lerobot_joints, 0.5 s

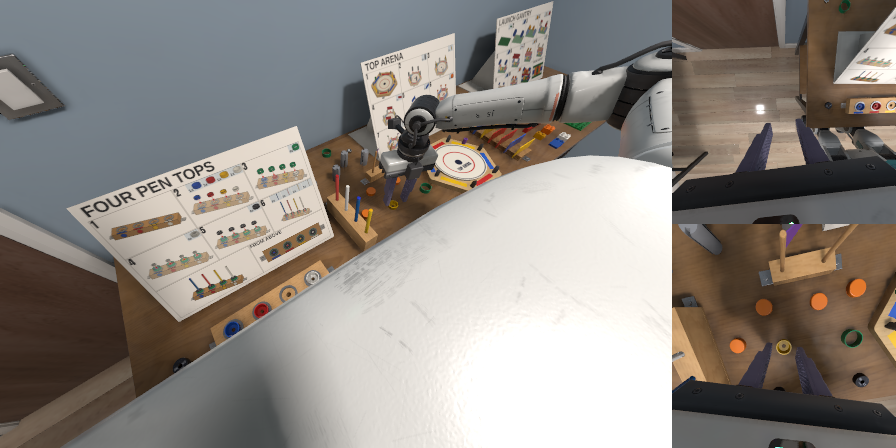R joints 90 77 -114 104 -96 67 -133, 386 -432 39, -1 0 -100, -34 -94 0, 44. L joints 122 83 -96 114 -76 111 -140, 341 411 309, 0 0 -100, 11 -99 0, 44. Torso joints 382. Base. Head -34 57. Camera 128 -40 558, 45 -31 -83, -57 -82 0
{"right_j1.pos": 89.6, "right_j2.pos": 77.5, "right_j3.pos": -113.5, "right_j4.pos": 103.6, "right_j5.pos": -96.0, "right_j6.pos": 67.2, "right_j7.pos": -133.1, "right_grip.pos": 34, "left_j1.pos": 121.7, "left_j2.pos": 83.5, "left_j3.pos": -96.2, "left_j4.pos": 114.3, "left_j5.pos": -75.7, "left_j6.pos": 111.4, "left_j7.pos": -140.1, "left_grip.pos": 34, "t1.pos": 381.9, "forward.pos": 0.0, "left.pos": 0.0, "turn_left.pos": 0.0, "pan.pos": -34.4, "tilt.pos": 56.5}

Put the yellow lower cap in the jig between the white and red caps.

{"right_j1.pos": 88.5, "right_j2.pos": 77.0, "right_j3.pos": -113.9, "right_j4.pos": 103.2, "right_j5.pos": -96.6, "right_j6.pos": 65.7, "right_j7.pos": -132.7, "right_grip.pos": 34, "left_j1.pos": 121.7, "left_j2.pos": 83.5, "left_j3.pos": -96.2, "left_j4.pos": 114.3, "left_j5.pos": -75.7, "left_j6.pos": 111.4, "left_j7.pos": -140.1, "left_grip.pos": 34, "t1.pos": 382.0, "forward.pos": 0.0, "left.pos": 0.0, "turn_left.pos": 0.0, "pan.pos": -34.3, "tilt.pos": 56.5}
